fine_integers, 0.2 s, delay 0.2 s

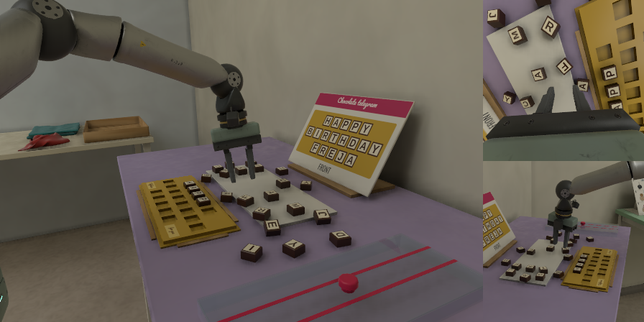R 610 305 65, 9 -11 -99, -96 24 -11, 36. Camera 325 -421 322, 35 90 -27, 93 -38 -4
61012,30491,6469,-19255,24673,-2201,3585

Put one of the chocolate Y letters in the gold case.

72844,30133,6329,-14072,24999,833,3585
